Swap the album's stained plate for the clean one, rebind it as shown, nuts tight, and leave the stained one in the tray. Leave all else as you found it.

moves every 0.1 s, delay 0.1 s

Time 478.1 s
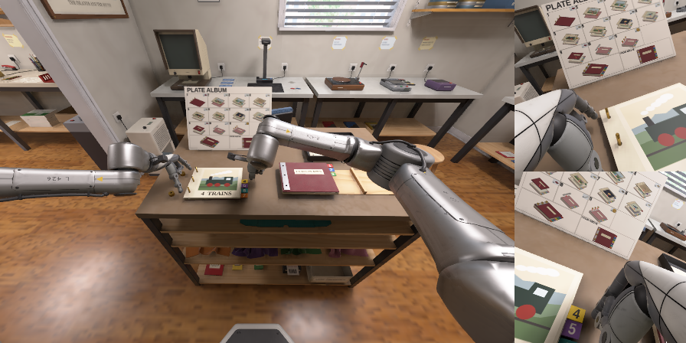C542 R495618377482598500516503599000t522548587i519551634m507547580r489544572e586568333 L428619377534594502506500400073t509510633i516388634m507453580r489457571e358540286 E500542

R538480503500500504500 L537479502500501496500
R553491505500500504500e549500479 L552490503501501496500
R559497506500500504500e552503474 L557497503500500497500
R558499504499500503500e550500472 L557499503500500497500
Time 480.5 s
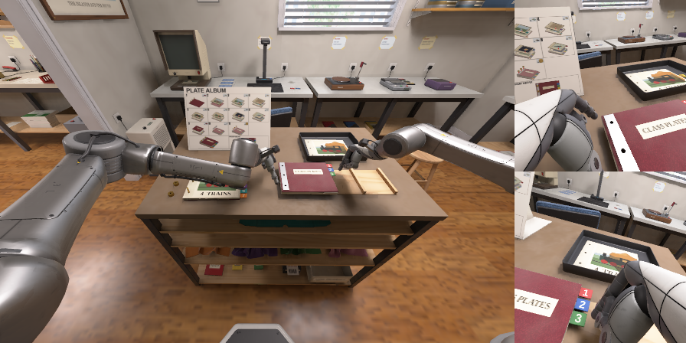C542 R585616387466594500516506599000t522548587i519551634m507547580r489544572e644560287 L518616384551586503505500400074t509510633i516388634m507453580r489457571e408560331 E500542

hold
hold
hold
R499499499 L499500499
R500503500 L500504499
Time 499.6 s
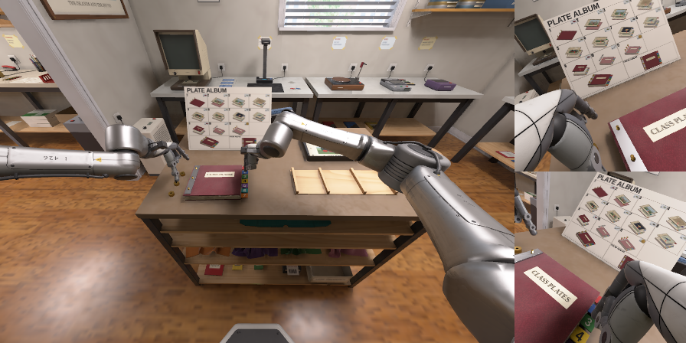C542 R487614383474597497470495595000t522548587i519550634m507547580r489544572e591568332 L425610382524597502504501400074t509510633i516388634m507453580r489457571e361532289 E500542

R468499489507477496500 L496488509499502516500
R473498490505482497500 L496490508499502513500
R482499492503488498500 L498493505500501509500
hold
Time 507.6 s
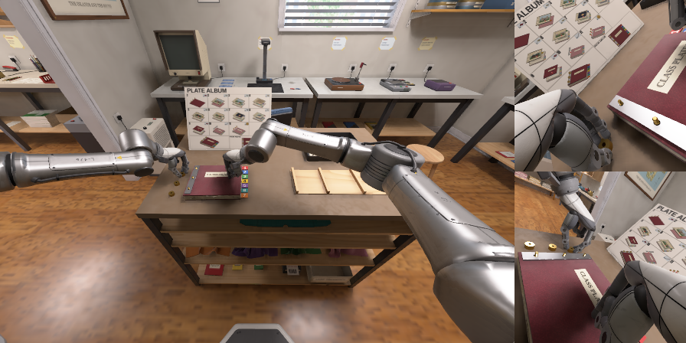C542 R473619378482598500436489576000t522548587i519551634m507547580r489544572e582569335 L418625391500600500466500406012t516466634i526438635m507438635r489456562e363548296 E500542

L500500500t501490498m499506498r499498499
Ri498512503 Lt501490497i499505498
Ri498513503 Lt501489497
L501495500t501489497
L501489499499497500500t501489497
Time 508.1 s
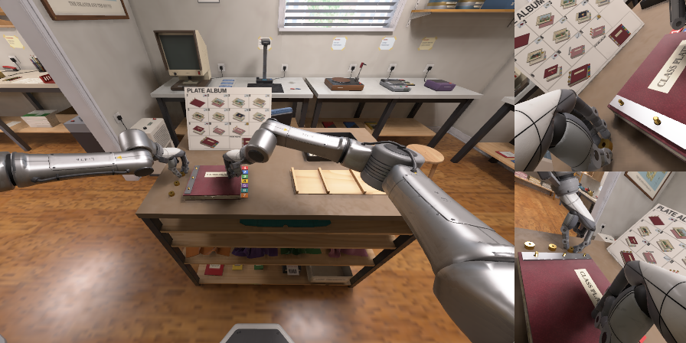C542 R473619378482598500436489576000t522548587i519552634m507547580r489544572e582569335 L418625391500600500466500406012t516466634i526438635m506438636r489454560e363548296 E500542

Ri498513503 L503483499499480500500t501489497
Ri498514503 L505480499499459501500t501489497
L510479500500446501500t501488496m500506497e517506523
Ri498515503 L515479501501441501500t501488496e527503535
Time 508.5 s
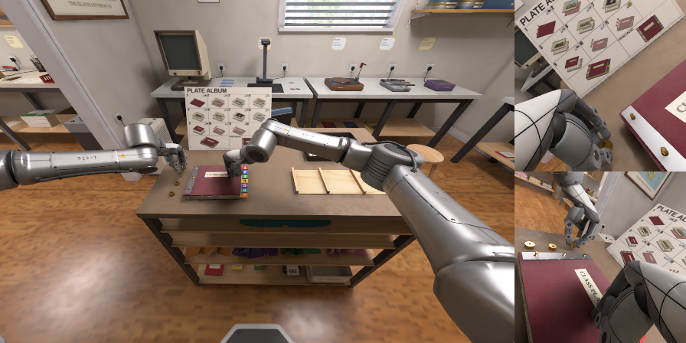C542 R473619378482598500436489576000t522548587i519552634m507547580r489544572e582569335 L419618391500600499504499400012t516466634i526438635m506438636r489454560e363548297 E500542

L520484501500439501500t501489497e540505546
L523491501499439501500e550508551
L524496501499439502500e559509552
Re498503500 L524499500499439502500t501489497e565495548
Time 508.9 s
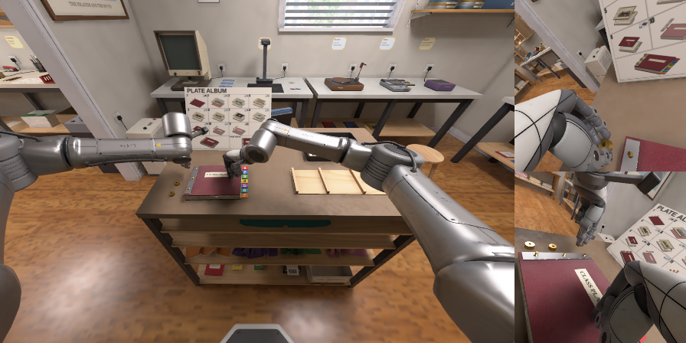C542 R473619378482598500436489576000t522548587i519552635m507547580r489544572e582569335 L426613391502600500578498438012t516466634i526438635m507438635r489454560e377549313 E500542

Re498507499 L522500499498439502500t501488497e568474542
L518499499498441502500t501488497e569461534
L511497500499460502500t501488497e548472520
Lt501489497e523490509
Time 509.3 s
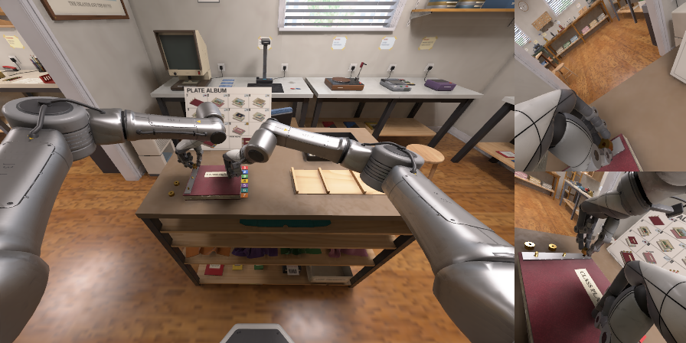C542 R473619378482598499436489576000t522548587i519552635m507547580r489544572e581570334 L434613391501600500599499516012t516466634i526438635m507438635r489454560e401541329 E500542

Lt501489497
L499500499t501488497
Ri497514503 Lt501488497
Lt501488497
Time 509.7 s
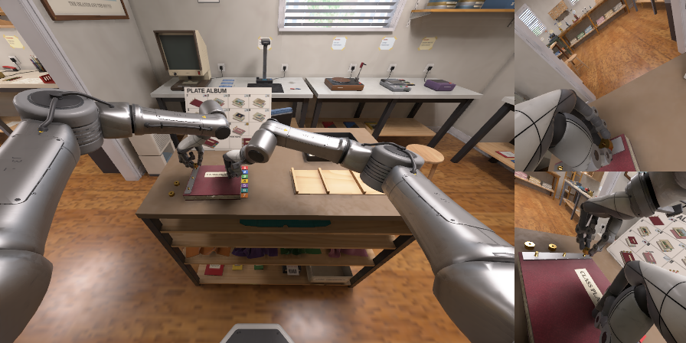C542 R473619378482598500436489576000t522548587i518553635m507547580r489544572e582570334 L434613391500600500598500522012t516466634i526438635m507438635r489454560e406539331 E500542

Lt501488497
Ri498513502 L499502499t501488497e504497501
Ri498512502 L498503500t501488497e506495502
L499504500t501488497e506497502
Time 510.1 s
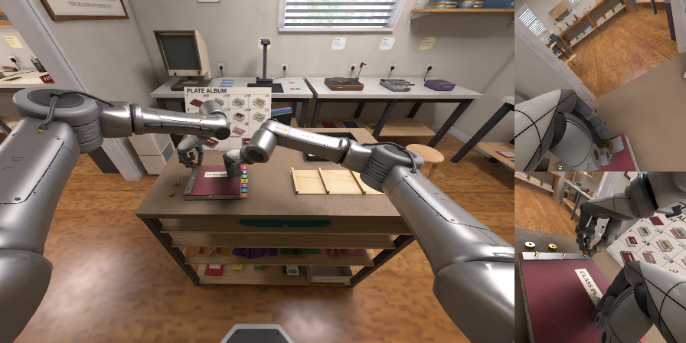C542 R473619378482598500436489576000t522548587i518553635m507547580r489544572e582570334 L434614391500600500598500522012t516466634i526438635m507438635r489454560e407538331 E500542

L500503500t501488497e506497502
L499502500t501488497
Ri498513502 Lt501489496
L499500500t501488496
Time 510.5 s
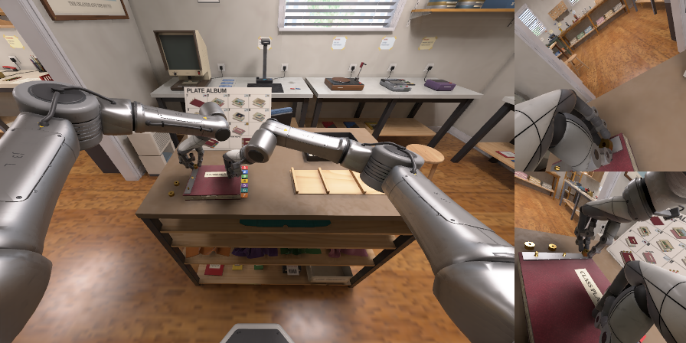C542 R473619378482598500436489576000t522548587i518553635m507547580r489544572e581570334 L434615391500600500598500522011t516466634i526438635m507438635r489454560e408536331 E500542

Ri498514503 L498500499t501488496
L499500497t501488497
L501500497t501489497
L502500498t501488497e506500503
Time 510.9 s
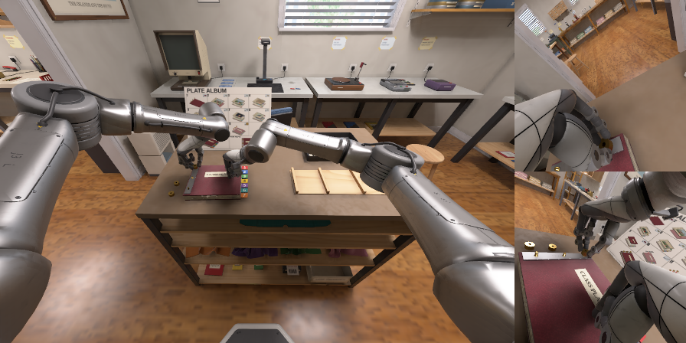C542 R473619378482598500436489576000t522548587i518553635m507547580r489544572e581570334 L434615391500600500598500522012t516466634i526438635m507438636r489454560e407536331 E500542

L503501500t501490497m500505498e509496503
Ri498513502 L502500501t501489497m500506498e510494503
L501500501e507497502
L500501500t501491497i498507498e505500502
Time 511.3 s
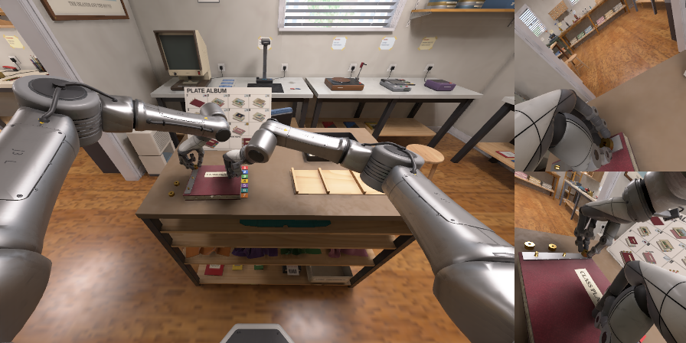C542 R473619378482598500436489576000t522548587i518553635m507547580r489544572e582570334 L434615391500600500598500522011t516464634i526437635m507438636r489454560e409534331 E500542

Ri498513502 L499501500
L499501500
L499502500t501490498
Lt501490497
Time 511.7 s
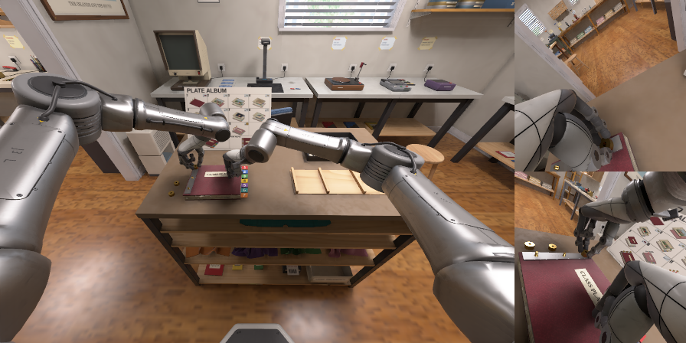C542 R473619378482598500436489576000t522548587i518553635m507547580r489544572e581570334 L434615391500600500598500522011t516465634i526437636m507439636r489454560e409533331 E500542

hold
Ri498513502
hold
L500500500
L500497500t501490498
L500495499
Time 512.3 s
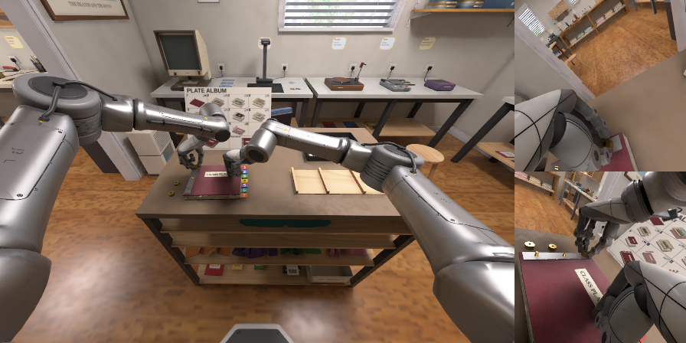C542 R473619378482598500436489576000t522548587i518553635m507547580r489544572e581570334 L434615391500600500598500522011t516465633i526437636m507438636r489454560e409533331 E500542

L500493499t501491498m499506497
L500494500t500495499i499504499m499504498
Lt499499499m500503498
L500499500t499498499i500502500m500503499
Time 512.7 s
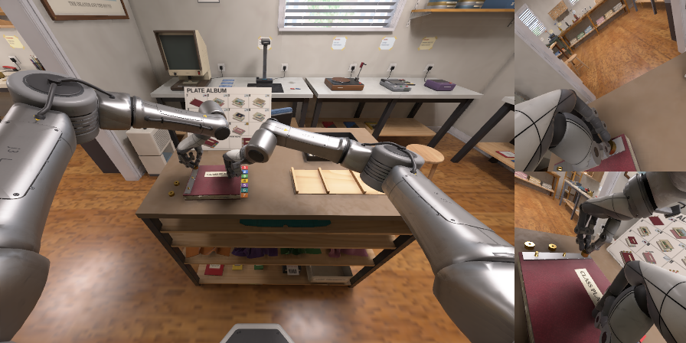C542 R473619378482598500436489576000t522548587i518553635m507547580r489544572e582570334 L434613391500600500598500522000t518457632i525442634m506441635r489454560e409532331 E500542

Lt500496499i500503499m500503499
Lt499505503i501499501m500499502r501503511
Lt499504503i501501501m500500502
Lt499502502
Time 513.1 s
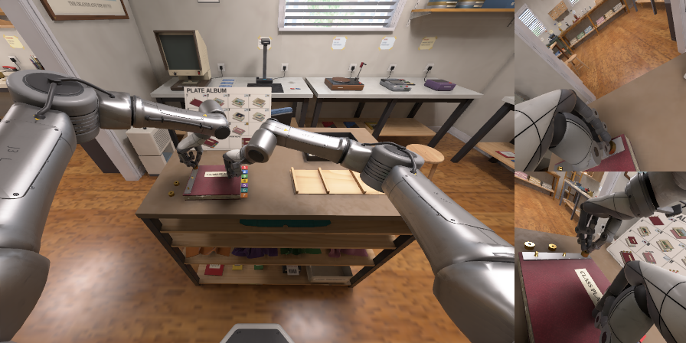C542 R473619378482598500436489576000t522548587i518553635m507547580r489544572e581570334 L434613391500600500598500522000t518456632i525443634m506445634r489455562e409532331 E500542

Lt500497500i500503500
L499500499t501495500
hold
L499500500t500499500
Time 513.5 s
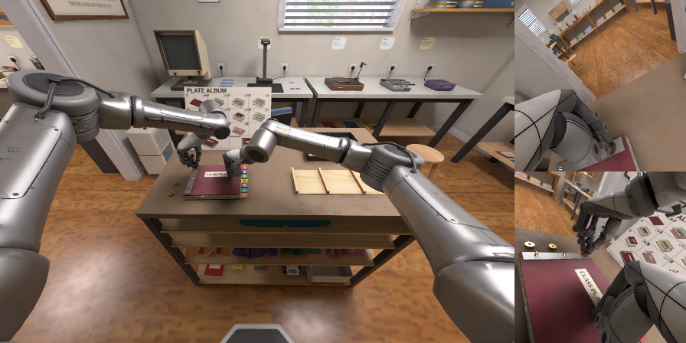C542 R473619378482598500436489576000t522548587i518553635m507547580r489544572e581570334 L434613391500600500598500522000t517457634i526445635m506445635r489457571e409532331 E500542

Lt500496498i499503499m500503499r500500499
Lt501492497i498505498m500505498r500500497
R500500500500500500500 Lt501489496i498506498m500506497
Lt501490497m500504498r500500497
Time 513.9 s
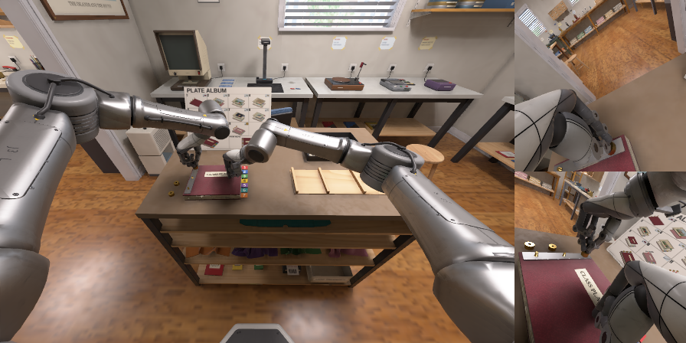C542 R473619378482598500436489576000t522548587i518553635m507547580r489544572e581570334 L434613391500600500598500522000t518455634i525445635m507447634r489457569e409532331 E500542

Ri498512502 Lt501490497r500500497
Lt501491497r500500497
Lt501491497r500500497
Lt502492497i499505498r500500497
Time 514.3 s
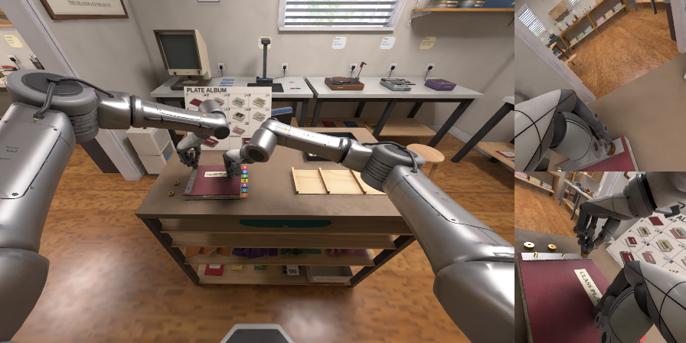C542 R473618378482598500436489576000t522548587i517558636m507547580r489544572e582570334 L434613391500600500598500522000t518455634i525445635m507447634r490457566e409532330 E500542

R500502499i499507501 L501499498t501498498i500500499m500498499r499500500
R500504499 Lt498510500i501487502m500487501r500500504
R500506499i499506501 L501499498501500500500t497519500i502480501m501482501r500501506
R500507499i499506501 Lt497519501i501481500m500480501r500500506
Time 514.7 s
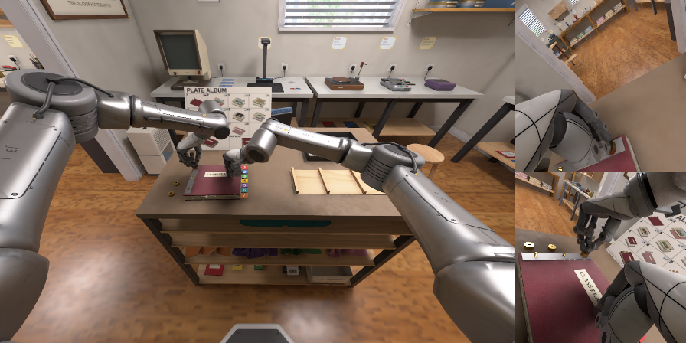C542 R473618378482598500436488576000t522548587i517558636m507547580r489544572e582570334 L434613391500600500598500522003t517458633i526439636m507440634r489457567e409532330 E500542

R500508499i499505501 Li499489499
Ri499504501
Ri499504500 Li499499500
Ri499503500
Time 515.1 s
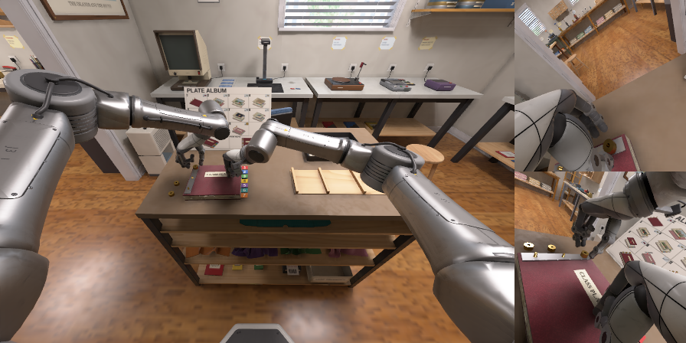C542 R473618378481598500436487576000t522548587i517558636m507547580r489544572e582570334 L434613391500600500598500522034t515474634i526424636m507424635r489457571e409532330 E500542

R501508498i500500499
Ri500499500 L500503500
R501508498i500498500 L499506501
Ri500497500 L499508500
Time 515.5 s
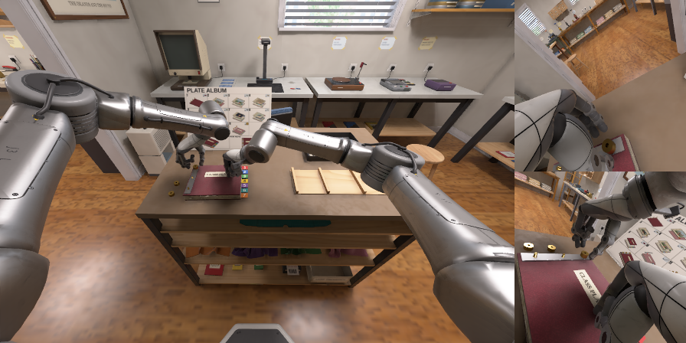C542 R473618378481598501436487576000t522548587i517559636m507547580r489544572e582570334 L434614391500600500598500522035t514475634i526424636m507424635r489457571e409532330 E500542

Ri500496499 L499507500t500499500i500502499
L500504500t501495501i500506500m500504501
Ri501494498 Lt501495500i500505500
Ri501492497 Lt501495500i500504500m500505500
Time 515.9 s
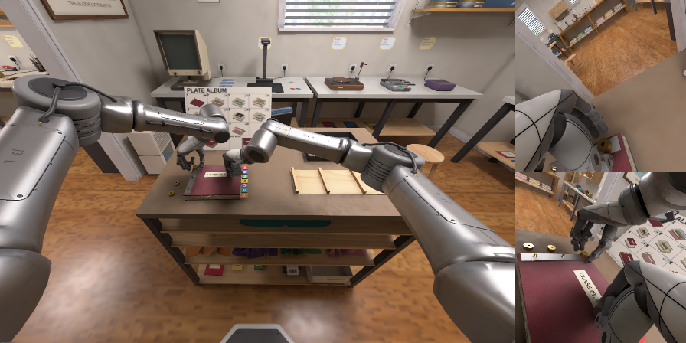C542 R473618378481598501436487576000t522548587i518557636m507547580r489544572e582570334 L434616391500600500598500522030t515472634i526427635m507426635r489457571e409534331 E500542

Ri501494499 Lt501495500i500505500m500506500
Li500505500m500506500
Ri501494498 Lt501496500i500505500m500505500
Ri501493498 Lt500501500i500505500m500506500
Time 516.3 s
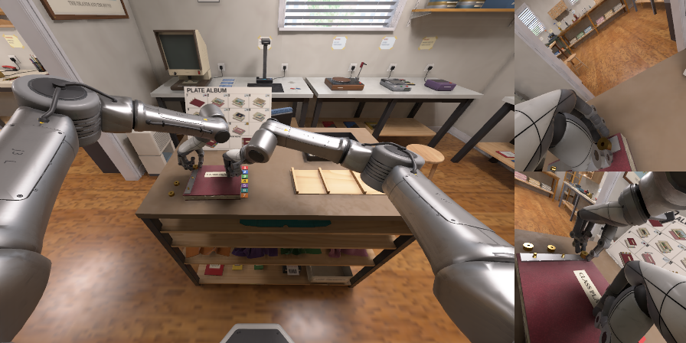C542 R473618378481598501436487576000t522548587i518557636m507547580r489544572e582570334 L434616391500600500598500522018t516468635i526433636m507433636r489457571e409534331 E500542

Li500505500m500506500
Ri501492498 Li500505500m500506500
Li500506500m500500499
Ri501492497 Lt500498500i500502500m500502499
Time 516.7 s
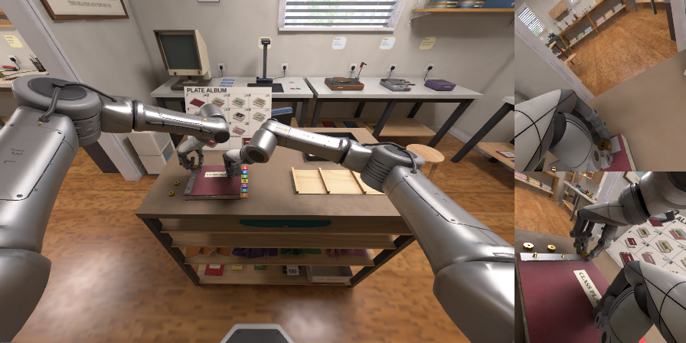C542 R473618378481598501436487576000t522548587i518555636m507547580r489544572e582570334 L434616391500600500598500522015t515469635i526438636m507438636r489457571e409534331 E500542

Ri501491497 Lt501493499i499502499m500504498r500500499
Ri501492497 Lt501489498i499503498m500507498r500500497
Lt501491498i499504498
Ri501491497 Lt501492498r500500497
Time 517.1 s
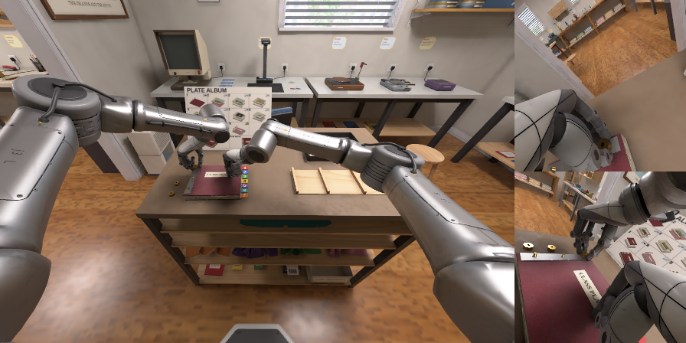C542 R473619378481598501436487576000t522548587i518553635m507547580r489544572e582570334 L434616391500600500598500522013t516467635i526439636m507438636r489457569e409534331 E500542

Ri501495498 Lt500492498r500500497
Lt500492498r500500497
Lt500492498r500500497
L501499499500502500500
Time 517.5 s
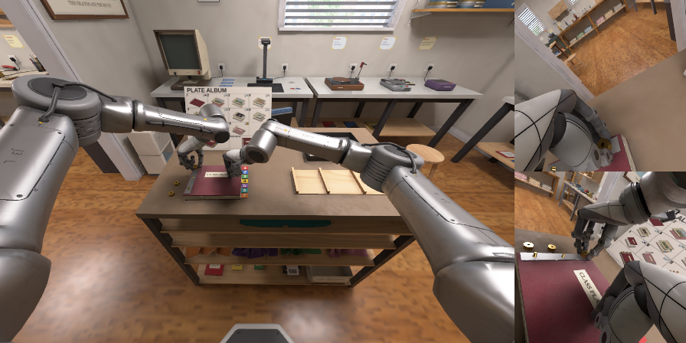C542 R473619378481598500436488576000t522547587i519550634m507547580r489544572e582570334 L434616391500600500598500522012t516467635i526439635m507438636r489457566e409534330 E500542

Ri501496499 L501499499500521500500t500492498r500499497
L500499499500543500500
L500498499500556500500t500492498m499506497r500499498e466488482
Ri500497499 L501499499501559500500t500490497i499505498m499507497r500499498
